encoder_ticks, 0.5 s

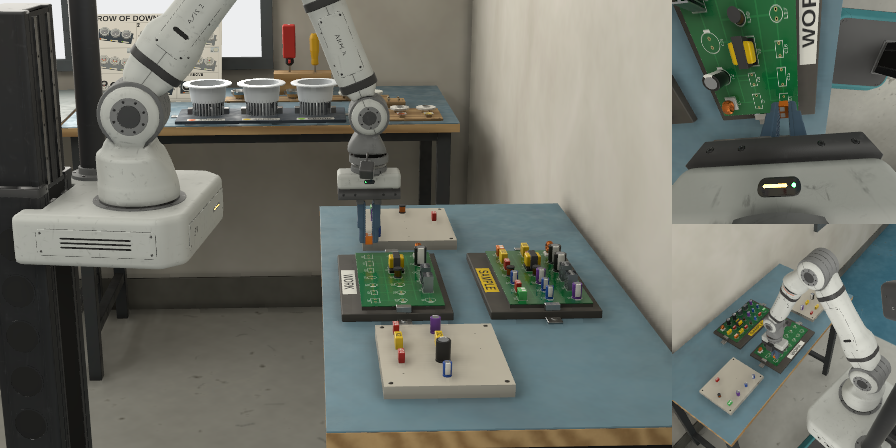R joints -8 31 127 0 21 89, 466 57 63, 0 0 -100, -99 -16 0, 12. Torso joints 546. Base. Camera 670 -1866 680, -13 95 -29, 99 13 -1
1957,2406,3498,2046,2288,3062,12,546,0,0,2048

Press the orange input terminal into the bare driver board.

1957,2434,3496,2044,2260,3064,0,546,0,0,2048
